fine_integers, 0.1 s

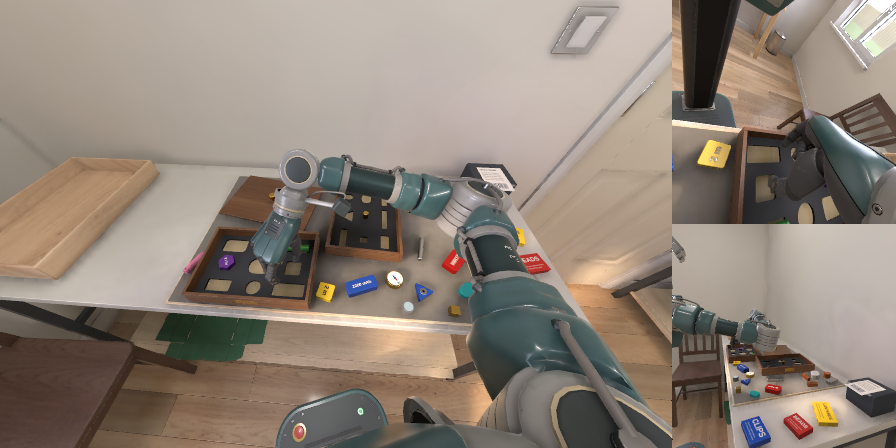R 397 24 79, 1 1 -100, -68 74 0, 31, tips 15 15 124, 15 78 125, 6 44 74, -10 40 65, -21 39 60. Base. Head -14 49. Camera 129 -22 515, 63 -16 -76, -25 -97 0
39670,2371,7877,-11341,29176,107,3072,1483,1525,12402,1520,7834,12499,632,4359,7423,-962,4012,6550,-2141,3917,5971,0,0,0,-2514,8534

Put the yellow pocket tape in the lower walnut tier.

37087,-1816,8123,-13693,28235,115,3065,1494,1510,12403,1522,7804,12501,634,4361,7435,-964,4018,6572,-2112,3925,5929,6,3,1,-2491,8529
